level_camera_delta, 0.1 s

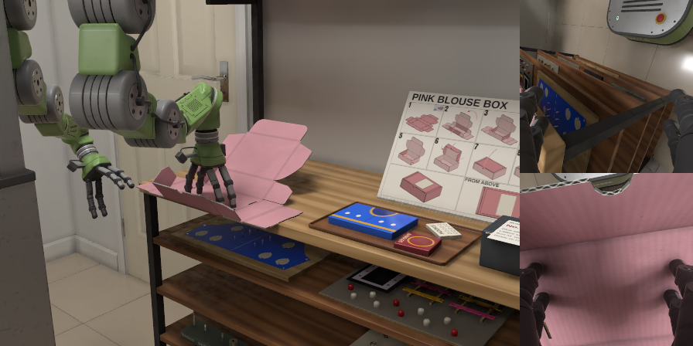R -136 472 1419, 1 100 1, -65 0 76, 126, tips 18 -74 147, 18 74 147, -18 73 147, -18 -74 146. L -436 529 1588, 51 71 -49, -66 68 31, 126, tips 19 75 147, 18 -74 147, -18 -73 146, -18 74 146. Base. Camera 1266, 0 28 96, 100 1 0

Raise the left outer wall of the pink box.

R500515497499500500491t499506502i500496502m500497501r500503502 L525515481497500493500t500500500i500499500m500499500 B500500500
